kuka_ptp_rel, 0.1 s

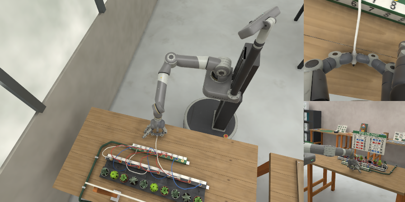R joints 0 85 76 97 108 -59 -80, 440 541 30, -2 42 -91, 98 21 7, 6, tips 0 -16 157, 30 108 171, 0 13 160, -30 102 173. Torso joints 786. Base. Camera 185 1044 1547, 22 -45 -86, -95 -29 -9

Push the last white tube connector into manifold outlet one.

PTP_REL {A1 -0.34, A2 -3.20, A3 -0.65, A4 3.69, A5 -5.77, A6 1.22, A7 9.83}
GRIP(0.0)
SET_ring({ring_x 0.0, ring_y -0.9, ring_z -0.1})
